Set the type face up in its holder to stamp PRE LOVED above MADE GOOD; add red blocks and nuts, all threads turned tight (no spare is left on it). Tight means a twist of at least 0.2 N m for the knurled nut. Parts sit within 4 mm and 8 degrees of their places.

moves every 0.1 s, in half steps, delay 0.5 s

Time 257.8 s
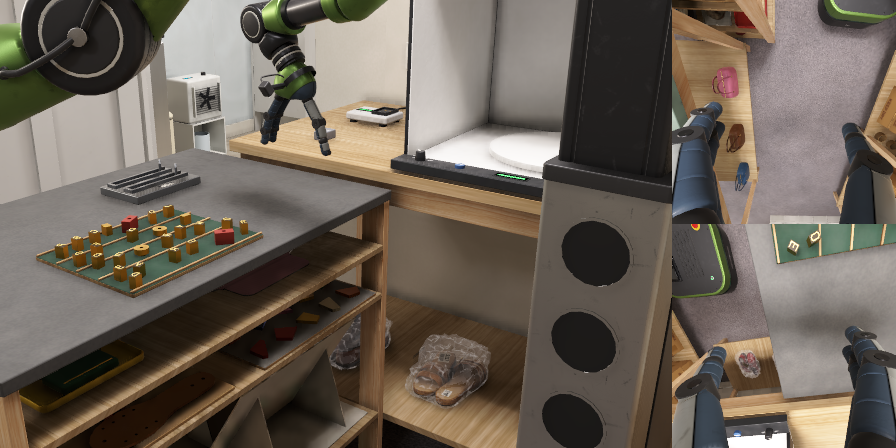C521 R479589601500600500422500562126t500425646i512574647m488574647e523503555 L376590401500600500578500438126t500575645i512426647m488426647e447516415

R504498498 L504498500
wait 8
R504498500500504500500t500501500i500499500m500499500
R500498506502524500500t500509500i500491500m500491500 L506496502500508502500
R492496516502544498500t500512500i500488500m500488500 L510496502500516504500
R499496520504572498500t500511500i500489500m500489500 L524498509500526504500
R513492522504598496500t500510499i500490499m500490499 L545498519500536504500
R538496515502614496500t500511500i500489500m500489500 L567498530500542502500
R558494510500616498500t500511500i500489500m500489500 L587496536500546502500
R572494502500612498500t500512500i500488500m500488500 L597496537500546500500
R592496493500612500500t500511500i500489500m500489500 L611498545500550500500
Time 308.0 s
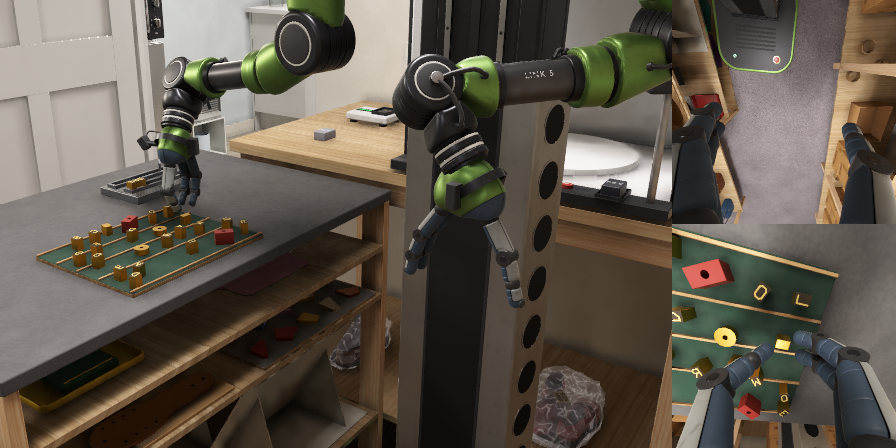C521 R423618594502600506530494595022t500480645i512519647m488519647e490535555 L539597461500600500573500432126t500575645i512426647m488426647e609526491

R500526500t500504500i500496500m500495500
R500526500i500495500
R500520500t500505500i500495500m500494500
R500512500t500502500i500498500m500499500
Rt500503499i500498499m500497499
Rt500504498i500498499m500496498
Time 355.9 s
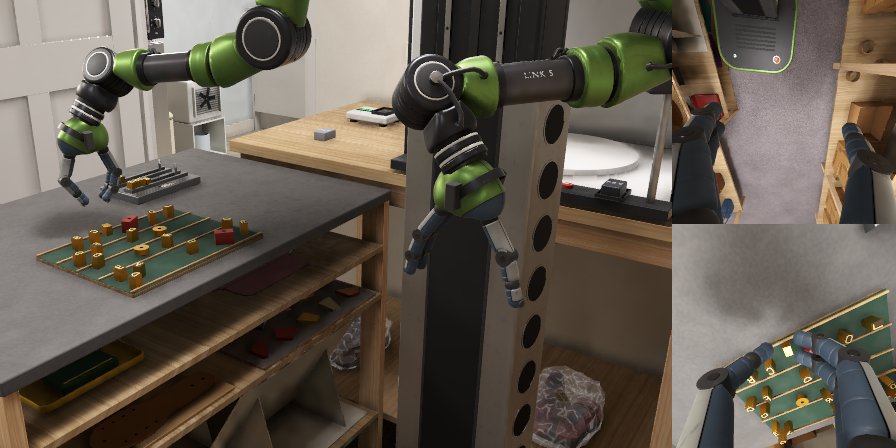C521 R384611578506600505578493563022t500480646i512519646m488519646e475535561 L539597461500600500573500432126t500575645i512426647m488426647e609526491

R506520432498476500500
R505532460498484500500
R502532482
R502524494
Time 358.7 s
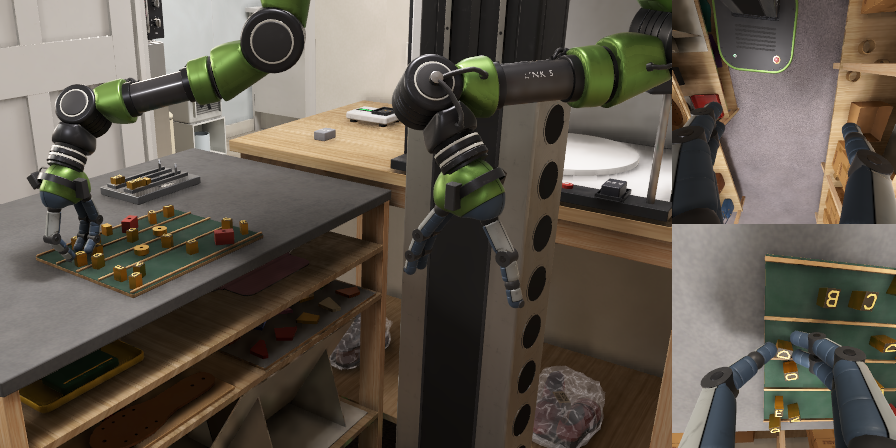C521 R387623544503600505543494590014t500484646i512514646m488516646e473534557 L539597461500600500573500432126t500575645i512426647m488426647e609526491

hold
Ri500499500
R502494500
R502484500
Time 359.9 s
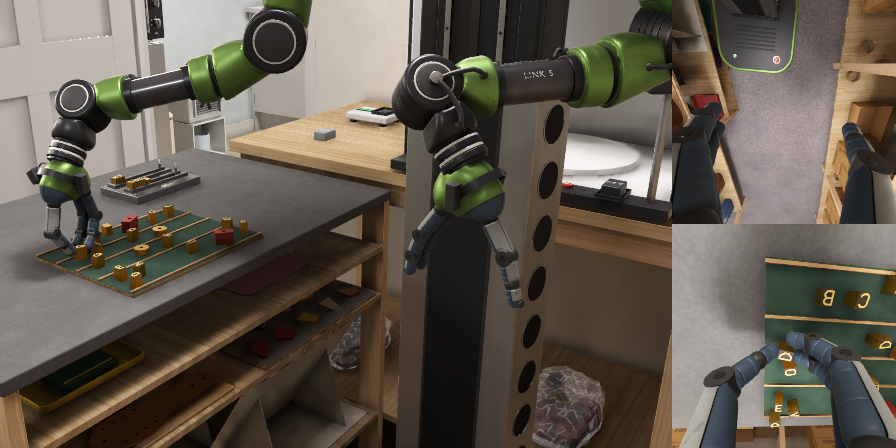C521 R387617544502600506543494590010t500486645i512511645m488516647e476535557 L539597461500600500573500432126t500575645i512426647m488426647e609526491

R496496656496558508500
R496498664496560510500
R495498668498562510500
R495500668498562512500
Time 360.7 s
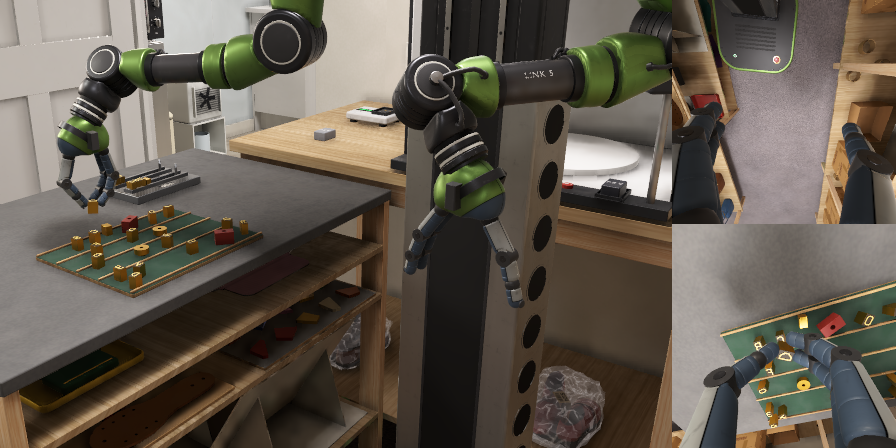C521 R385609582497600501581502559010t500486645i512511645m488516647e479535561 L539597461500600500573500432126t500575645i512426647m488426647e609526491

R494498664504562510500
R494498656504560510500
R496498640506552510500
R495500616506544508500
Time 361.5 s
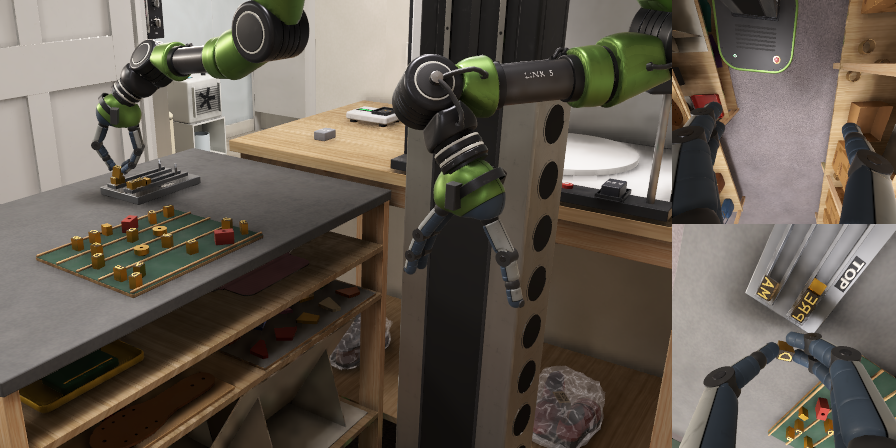C521 R383609637487599508599514492010t500486645i512511645m488516647e469532575 L539597462500600500573500432126t500575645i512426647m488426647e609526491

R502516504
hold
hold
hold
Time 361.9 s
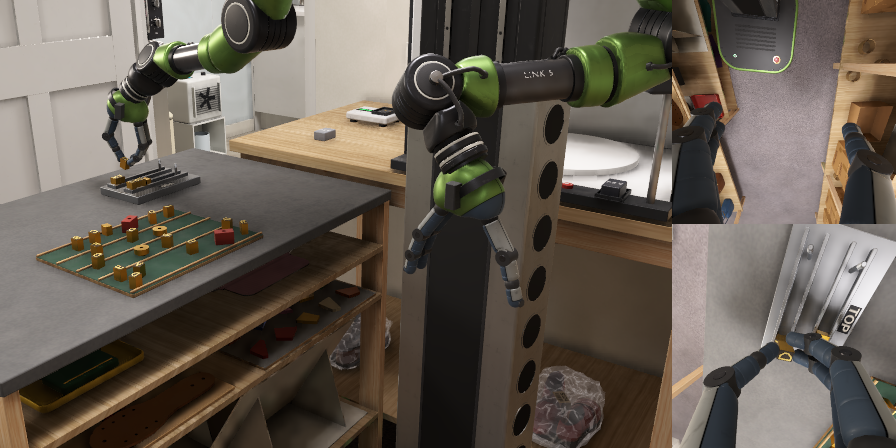C521 R382611648486598512596516478010t500486645i512511645m488516647e464529581 L539597462500600500573500432126t500575645i512426647m488426647e609526491

hold
R502498498
hold
hold
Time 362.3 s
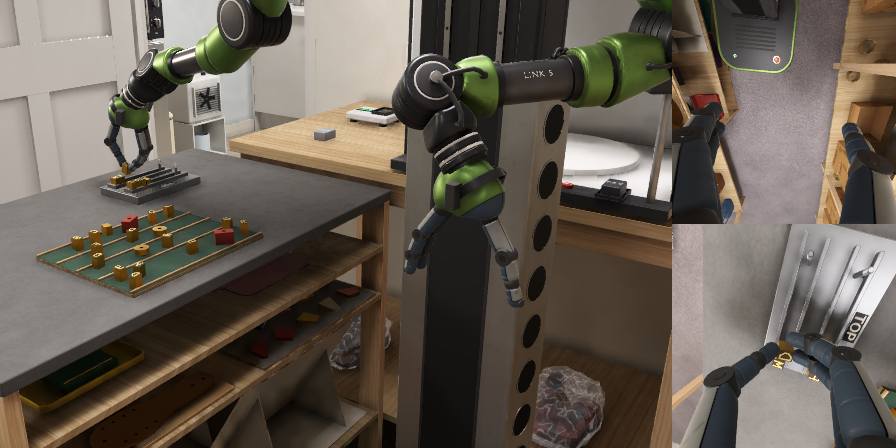C521 R382614650486598513596517476010t500486645i512511645m488516647e463529582 L539597462500600500573500432126t500575645i512426647m488426647e609526491

hold
hold
R502496498
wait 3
R496498500496496498500
R494498502494492496500
R494504504
R498514502498496496500
R500518500
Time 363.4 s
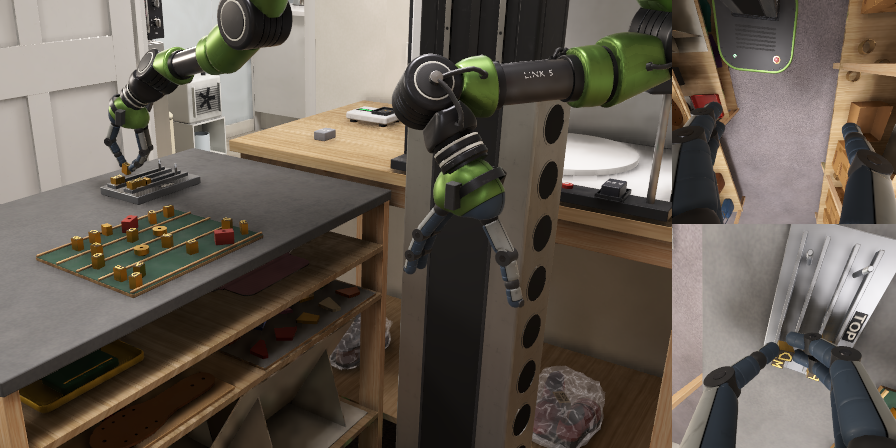C521 R382613649486598513596517476010t500486645i512511645m488516647e463529581 L539597462500600500573500432126t500575645i512426647m488426647e609526491

R502516498
R504510498
R504506498
R506506498498500498500
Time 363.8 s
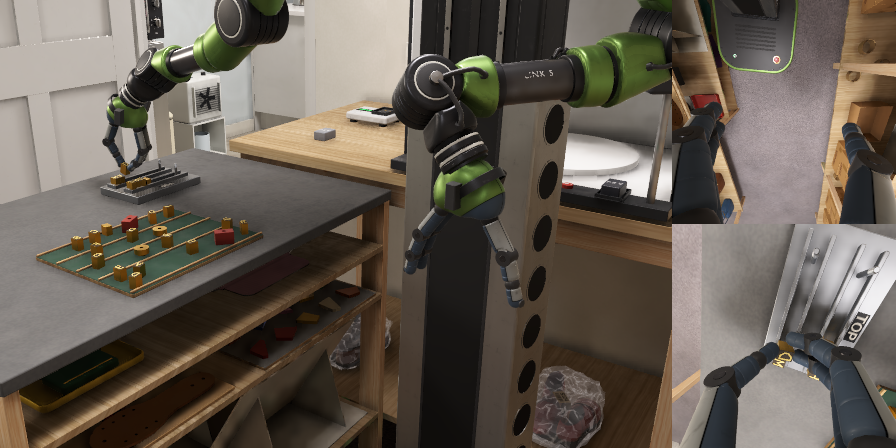C521 R381614650487599510597514479010t500486645i512511645m488516647e461527584 L539597462500600500573500432126t500575645i512426647m488426647e609526491

R504506498496500494500
R498506500490500486500
R494506502485500478500
R490506502481500475500
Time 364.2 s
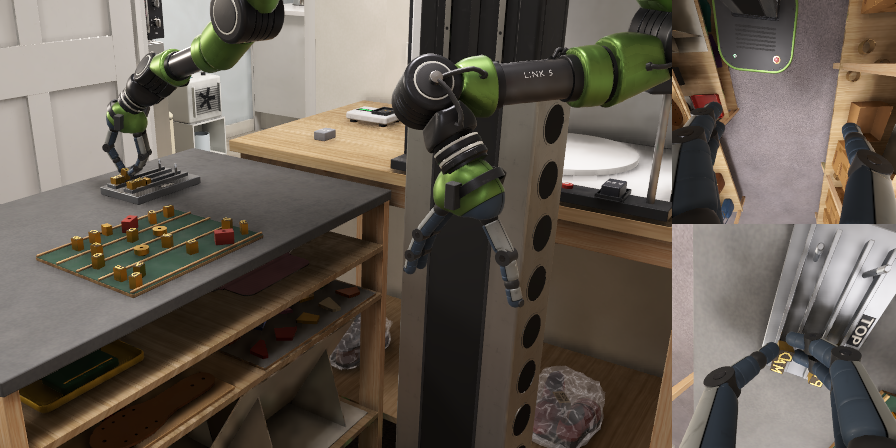C521 R381617650488599510597513480010t500486645i512511645m488516647e460527585 L539597462500600500573500432126t500575645i512426647m488426647e609526491

R490506500481500475500
R492504500485500480500
R496502498492500488500
R500500498496500494500
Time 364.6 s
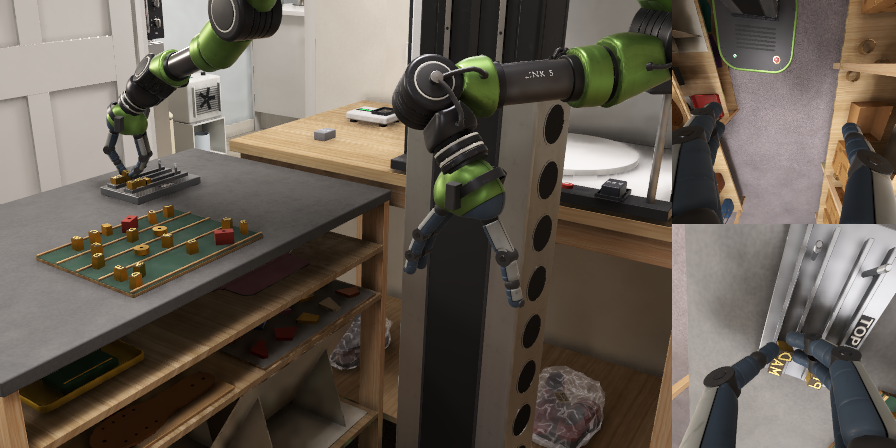C521 R381618650493600506597508479010t500486645i512511645m488515647e456524589 L539597461500600500573500432126t500575645i512426647m488426647e609526491

hold
hold
hold
hold
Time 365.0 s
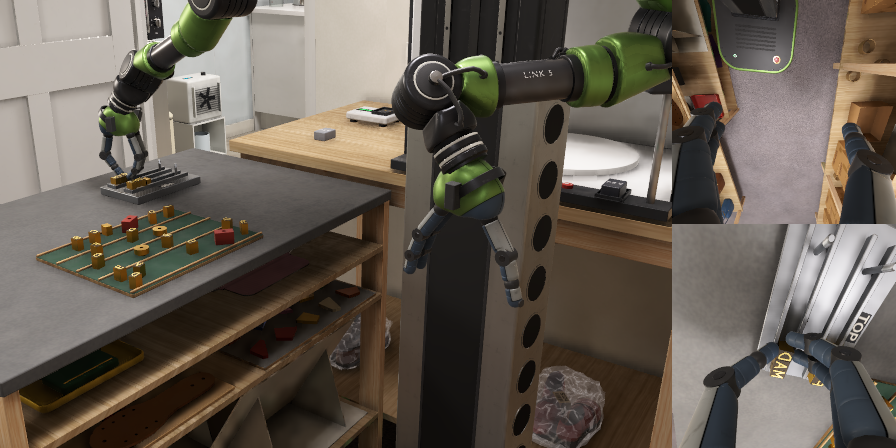C521 R380620650506600496598493479010t500486645i512511645m488515647e445514598 L539597462500600500573500432126t500575645i512426647m488426647e609526491

Rt500501500m500497499
Rt500499500m500499500
Rt500498500i500502500m500502500
Rt500497500i500503500m500503500
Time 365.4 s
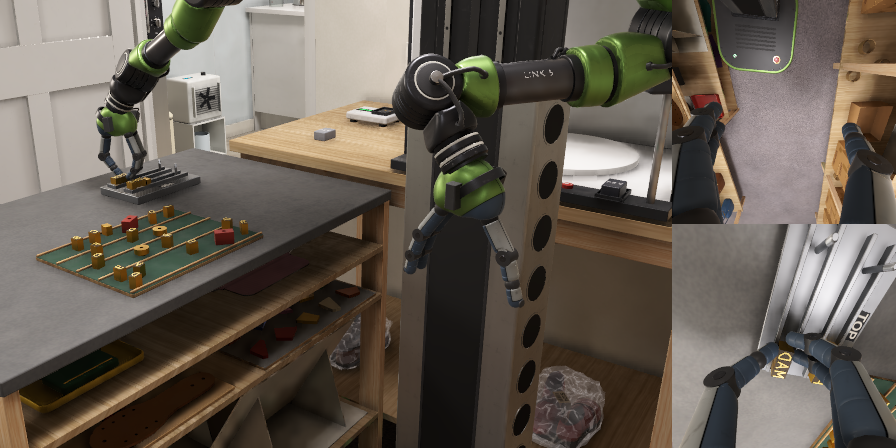C521 R380620650508600495597491479011t500485646i512511645m488515647e443513600 L539597462500600500573500432126t500575645i512426647m488426647e609526491

Rt500496500i500505500m500504500
hold
Ri500504500m500501500
Ri500503501
Rt500499500i500503501
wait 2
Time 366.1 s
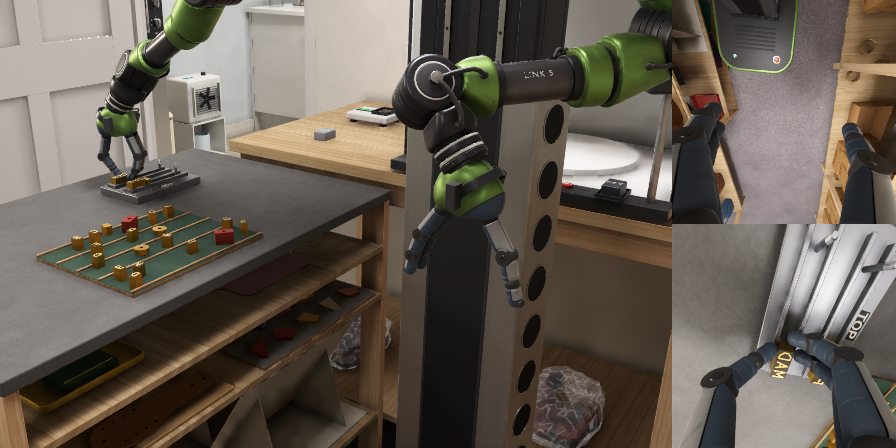C521 R380620649508600495597491479019t500481646i512515645m488519647e443513600 L539597462500600500573500432126t500575645i512426647m488426647e609526491

R500488500
R500476498
R502460498
R508450494500498500500
R518456486500490500500
R529472475500482500500
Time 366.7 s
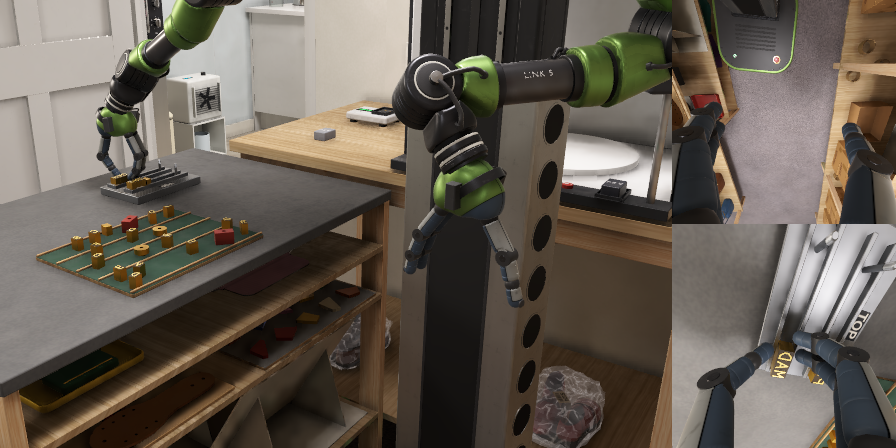C521 R380620650508600495597491479022t500480646i512518646m488519647e444513599 L539597462500600500573500432126t500575645i512426647m488426647e609526491

R551488455500468500500
R570496438502456500500
R592500417502440500500
R607498403500430502500
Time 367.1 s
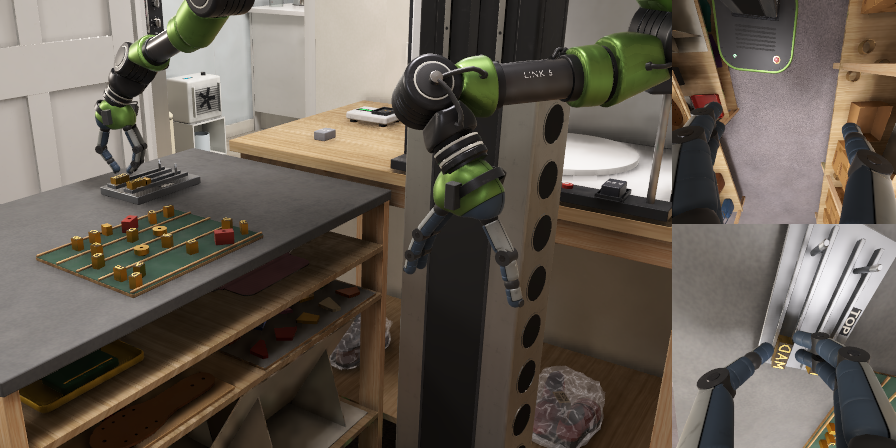C521 R380614649508600495598491480022t500480646i512518646m488519647e450520594 L539597462500600500573500432126t500575645i512426647m488426647e609526491

R617498393500424502500
R621498391500420502500
R621500391500420500500
R621500391498418500500
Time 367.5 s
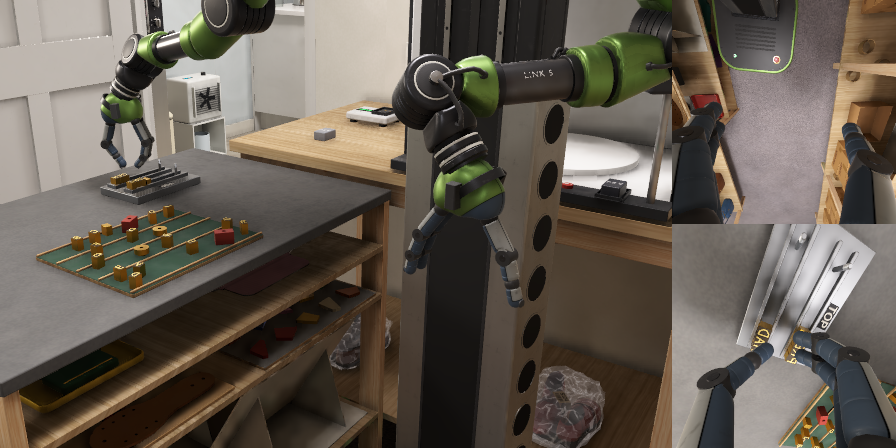C521 R390612640509600499600491503022t500480646i512518646m488519647e462528583 L539597462500600500573500432126t500575645i512426647m488426647e609526491

R621502391498420500500
R621502391498420500500
R621502391498420500500
R621500391498420500500
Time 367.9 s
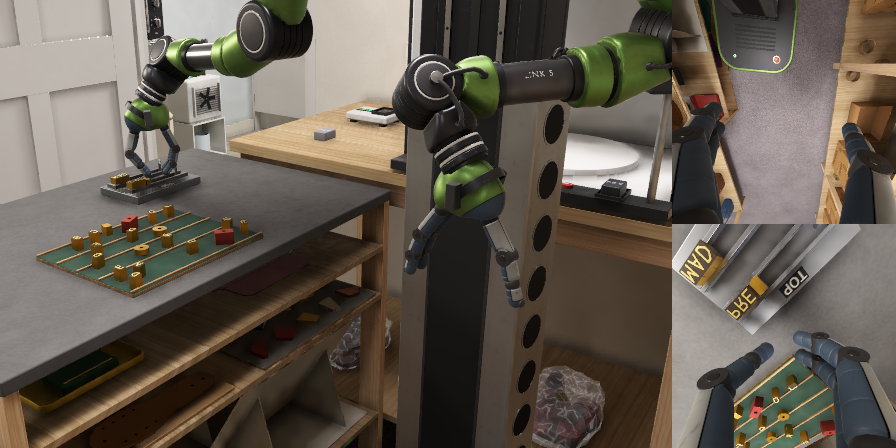C521 R410611622507600503588492547022t500480646i512518646m488519647e479535567 L539597461500600500573500432126t500575645i512426647m488426647e609526491

R617500395498422500500
R609500401498426500500
R594506417498438500500
R574510434498450500500
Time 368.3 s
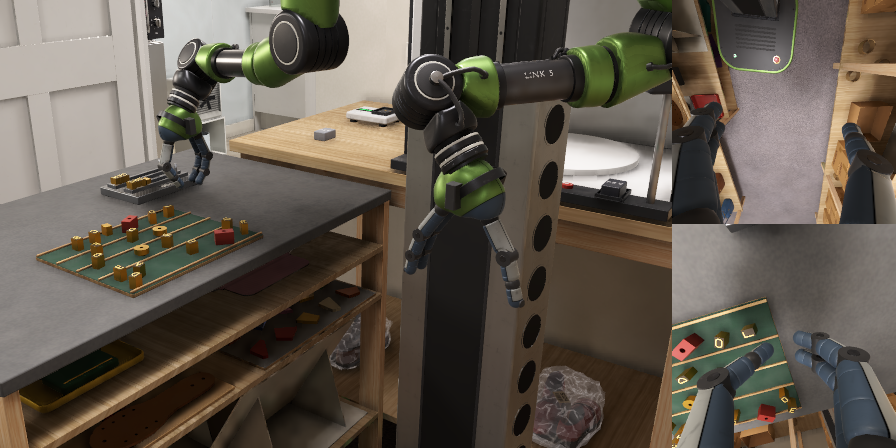C521 R428611606505600506562492578022t500480646i512518646m488519647e493535551 L539597461500600500573500432126t500575645i512426647m488426647e609526491

R551522457498468500500
R531532473498480498500
R514534488500490498500
R506526496
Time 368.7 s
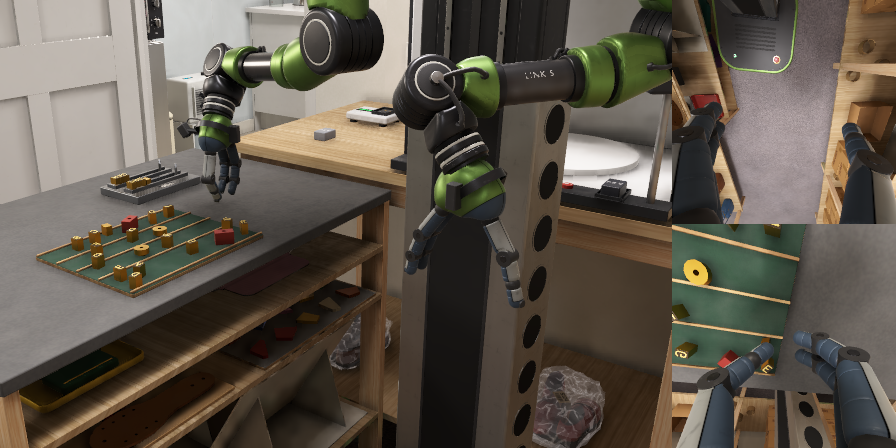C521 R447611589501600507522493597022t500480646i512518646m488519647e504532537 L539597461500600500573500432126t500575645i512426647m488426647e609526491

R500514500
hold
R500502500
hold
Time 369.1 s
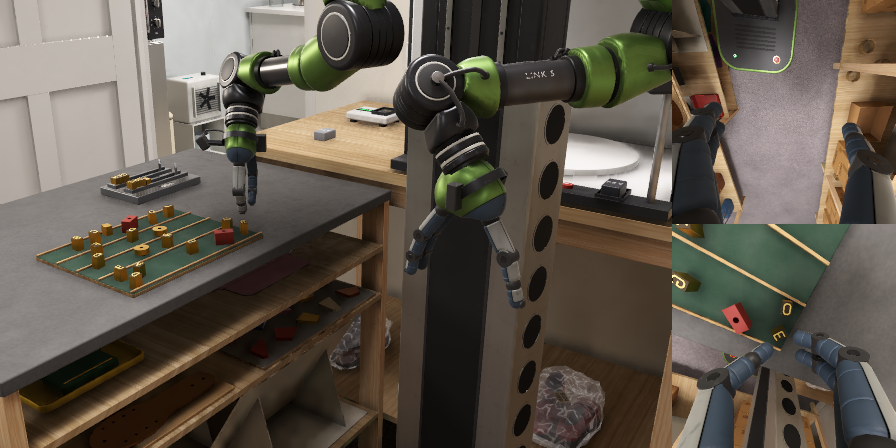C521 R456615581500600506503494600022t500480646i512518646m488519647e508530533 L539597461500600500573500432126t500575645i512426647m488426647e609526491

hold
hold
hold
hold
